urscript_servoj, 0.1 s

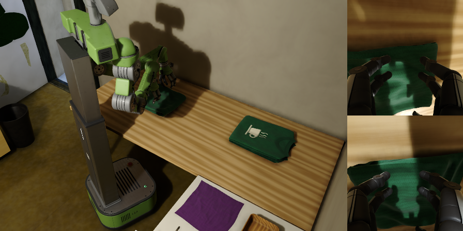R joints -42 -26 61 77 131 141 59, 333 63 90, -3 9 -100, -34 94 9, 56, tips 18 -36 147, 18 36 147, -18 36 147, -18 -35 147. L joints -1 -12 62 57 150 125 -110, 519 136 90, 9 -24 -97, 33 -91 26, 55, tips 18 35 147, 18 -35 147, -18 -35 147, -18 36 147. Torso joints 723. Base. Camera -429 -1417 1305, 41 65 -64, 84 -54 0
servoj([-0.7257, -0.4520, 1.0604, 1.3404, 2.2860, 2.4548, 1.0353]) # right
rq_move(143) # right
set_thumb([0.018, -0.036, 0.147]) # right
set_index([0.018, 0.036, 0.147]) # right
set_middle([-0.018, 0.036, 0.147]) # right
set_ring([-0.018, -0.035, 0.147]) # right
servoj([-0.0198, -0.2163, 1.0762, 0.9934, 2.6174, 2.1779, -1.9131]) # left
rq_move(144) # left
set_thumb([0.018, 0.035, 0.147]) # left
set_index([0.018, -0.035, 0.147]) # left
set_middle([-0.018, -0.035, 0.147]) # left
set_ring([-0.018, 0.036, 0.147]) # left
set_torso([0.723])
set_base([0.000, 0.000, 0.0000])

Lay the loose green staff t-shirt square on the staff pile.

servoj([-0.7244, -0.4507, 1.0595, 1.3392, 2.2866, 2.4541, 1.0351]) # right
rq_move(142) # right
set_ring([-0.018, -0.036, 0.147]) # right
servoj([-0.0205, -0.2145, 1.0754, 0.9915, 2.6177, 2.1780, -1.9132]) # left
set_thumb([0.018, 0.036, 0.147]) # left
set_index([0.018, -0.036, 0.147]) # left
set_middle([-0.018, -0.036, 0.147]) # left
set_ring([-0.018, 0.035, 0.147]) # left
set_base([0.000, 0.000, -0.0007])
